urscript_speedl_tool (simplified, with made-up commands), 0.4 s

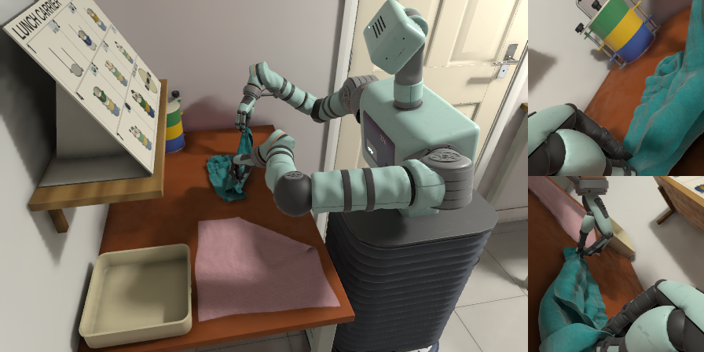R -66 643 1149, -12 98 -16, -48 -20 -85, 0, tips 13 33 105, 18 46 106, 4 44 106. L -72 698 933, -20 98 5, 92 20 -33, 0, tips 13 -32 106, 18 -44 106, 3 -42 106. Base. Camera 753, 1 59 80, 100 -1 0

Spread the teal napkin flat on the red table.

right: speedl(in_tool([0.097, -0.106, 0.120, 0.11, 0.06, 0.00]), a=5)
right: rq_move(255)
right: set_thumb([0.000, 0.000, 0.000])
right: set_index([0.000, 0.000, 0.000])
right: set_middle([0.000, 0.000, 0.000])
left: speedl(in_tool([0.035, 0.061, 0.044, -0.12, 0.04, -0.01]), a=5)
left: rq_move(255)
left: set_thumb([0.000, 0.000, 0.000])
left: set_index([0.000, 0.000, 0.000])
left: set_middle([0.000, 0.000, 0.000])
set_base([0.000, 0.000, 0.000])
